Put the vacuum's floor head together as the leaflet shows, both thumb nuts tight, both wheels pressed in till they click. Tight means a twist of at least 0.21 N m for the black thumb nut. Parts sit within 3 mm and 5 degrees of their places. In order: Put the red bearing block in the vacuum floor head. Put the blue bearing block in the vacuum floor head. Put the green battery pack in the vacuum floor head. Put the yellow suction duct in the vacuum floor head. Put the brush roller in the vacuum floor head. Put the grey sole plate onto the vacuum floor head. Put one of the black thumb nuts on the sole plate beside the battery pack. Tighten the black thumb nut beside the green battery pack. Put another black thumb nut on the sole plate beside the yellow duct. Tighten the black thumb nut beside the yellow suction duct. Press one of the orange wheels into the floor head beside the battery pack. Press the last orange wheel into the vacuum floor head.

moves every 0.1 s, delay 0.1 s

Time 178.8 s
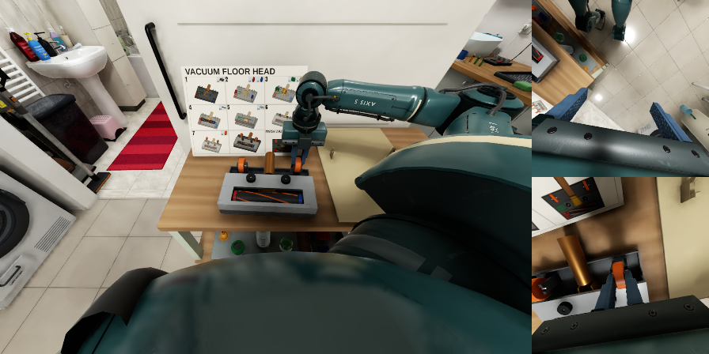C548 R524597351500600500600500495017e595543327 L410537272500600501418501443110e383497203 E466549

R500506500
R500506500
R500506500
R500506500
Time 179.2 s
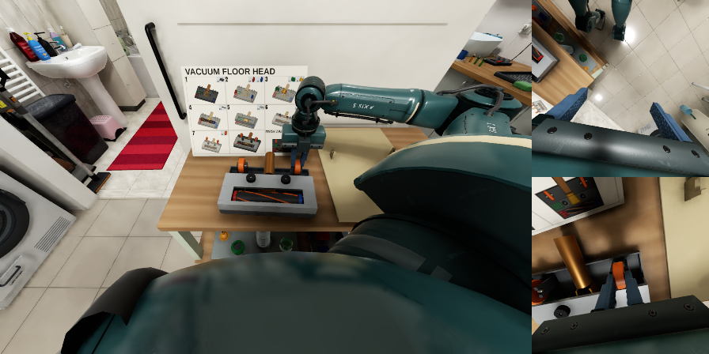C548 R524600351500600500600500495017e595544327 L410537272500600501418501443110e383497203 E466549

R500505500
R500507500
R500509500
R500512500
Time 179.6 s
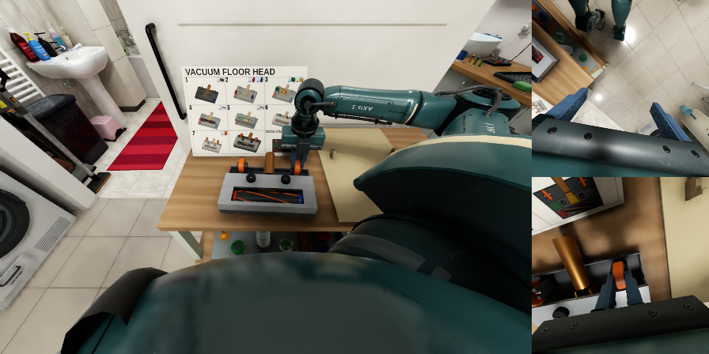C548 R524600351501600500600499495017e595544328 L410537272500600501418501443110e383497203 E466549

R500514500
R501517500
R500501501
R500501501499500500500
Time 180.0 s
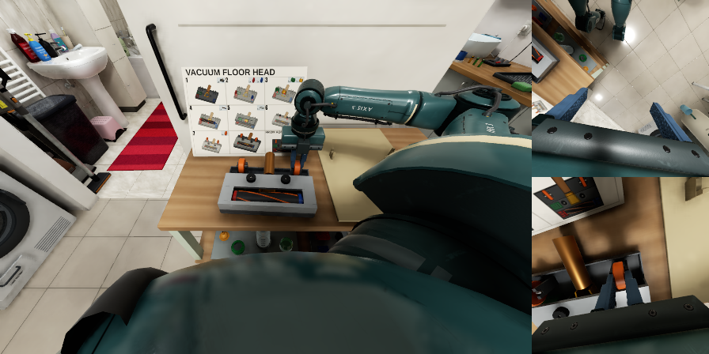C548 R524601352500600501600500495017e595544328 L410538272500600501418501443110e383497204 E466549

hold
hold
hold
hold
R501499499
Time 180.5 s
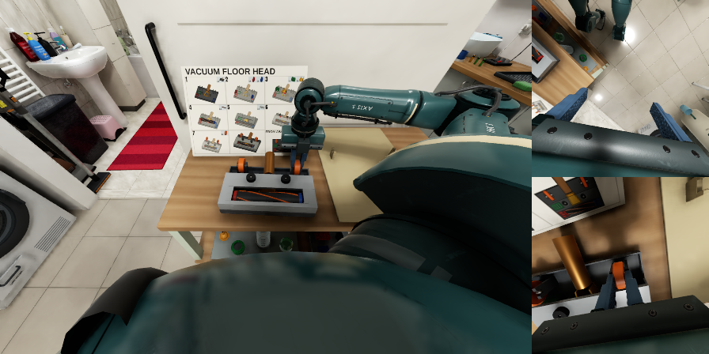C548 R524600351500600500600500496017e594544327 L410537272500600501418501443110e383497203 E466549

R501498499
R501497499
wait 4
R500499500499500500510
R500501500499500500509
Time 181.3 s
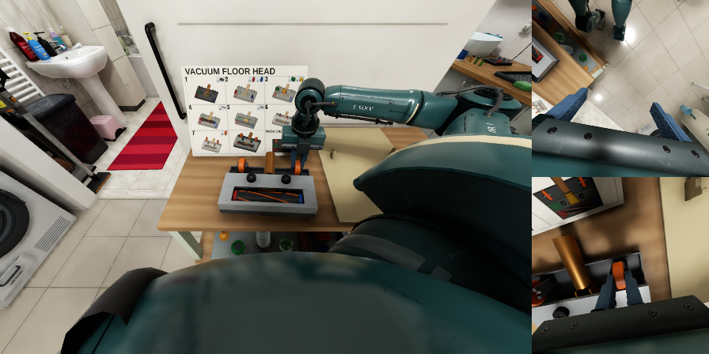C548 R524600351501600500600499495017e595544327 L410537272500600501418501443110e383497203 E466549

hold
hold
hold
hold
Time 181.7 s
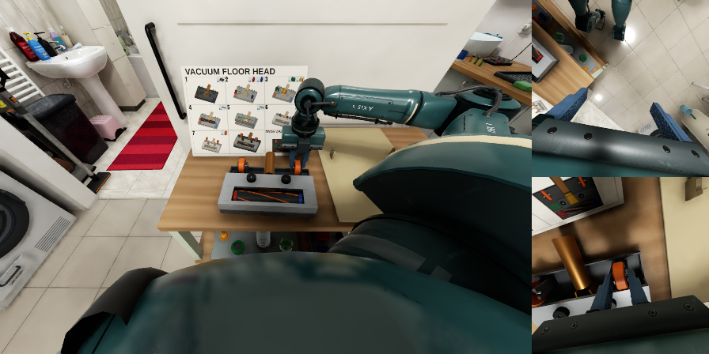C548 R524601351501600499600499495026e595544327 L410537272500600501418501443110e383497203 E466549

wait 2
R500494499
R501486499
R505473498
R511465496
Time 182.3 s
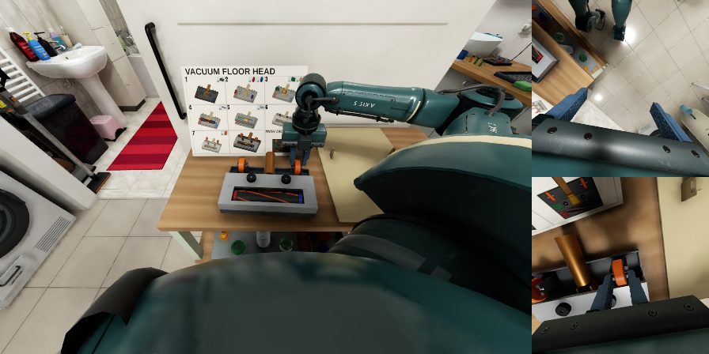C548 R524597351501600499600499495026e595544327 L410537272500600501418501443110e383497203 E466549

R525465490
R538469485
R545472483501500501500
R546474482
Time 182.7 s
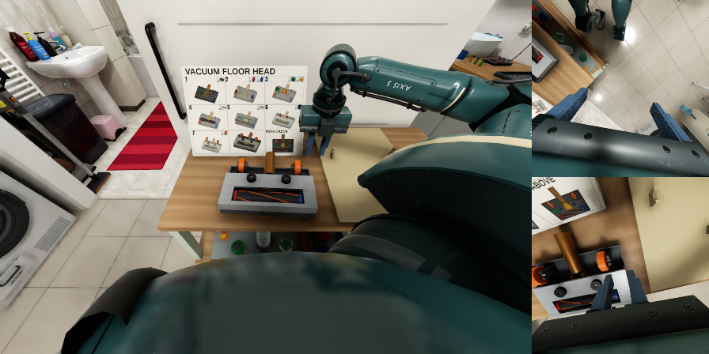C548 R538581346500600500600500495026e606536315 L410537272500600501418501443110e383497203 E466549

R544477482
R539480484
R529485489
R518490493e507499482
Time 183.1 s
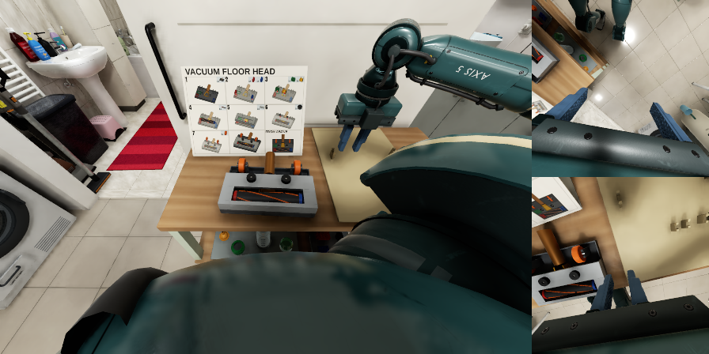C548 R553573340499600501600501495026e614531300 L410537272500600501418501443110e383497203 E466549

R508496497
R503499499
hold
hold
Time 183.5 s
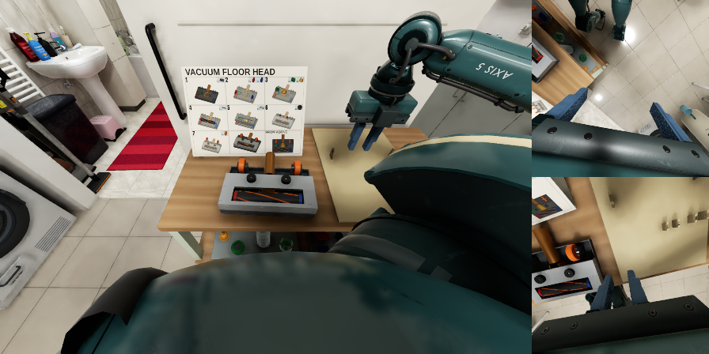C548 R556572338499600500600501495026e616531295 L410538272500600501418501443110e383497203 E466549

hold
hold
hold
hold
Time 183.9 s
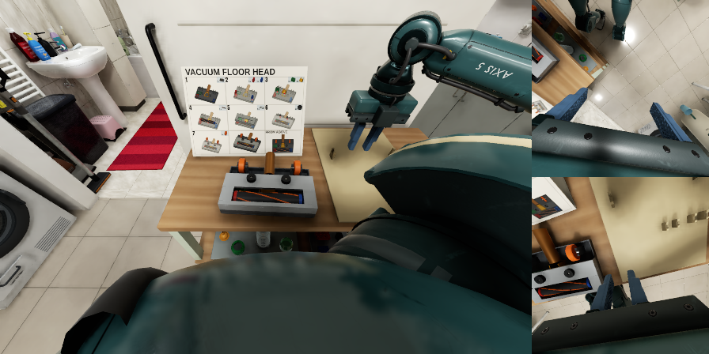C548 R556572338499600500600501495026e616531295 L410538272500600501418501443110e383497203 E466549

hold
hold
hold
hold
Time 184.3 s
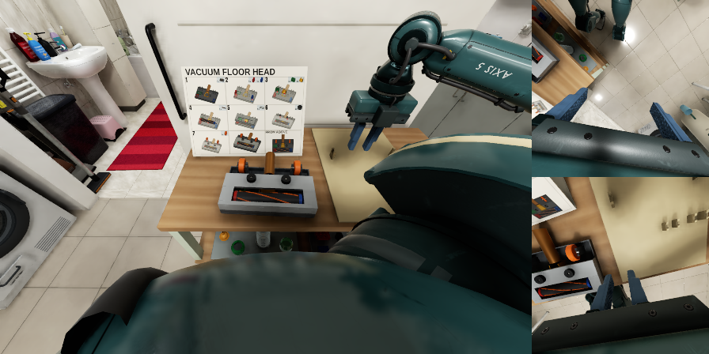C548 R556572338499600500600501495026e616531295 L410538272500600501418501443110e383497203 E466549

done
